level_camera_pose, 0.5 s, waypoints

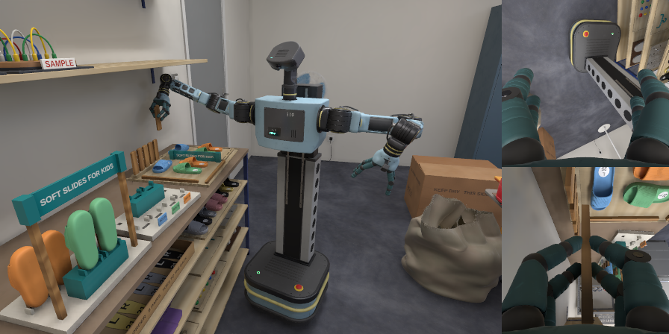R -508 328 1592, -13 79 -61, 98 0 -21, 3, tips 19 -9 130, 19 10 131, -19 9 131, -19 -10 131. L 438 454 993, -25 92 29, -84 -36 40, 112, tips 19 66 131, 19 -66 131, -19 -66 131, -19 66 131. Base. Camera 594, -1 37 93, 100 2 0
R373582648487579439598500479003t500500500i500500500m500500500r500500500 L609613498475592529416464540112t500500500i500500500m500500500r500500500 B500500500

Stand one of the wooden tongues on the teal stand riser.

R373582647487579440598500479000t500527483i500459468m500461469r500538470 L609614498475592530416464540112 B524506501
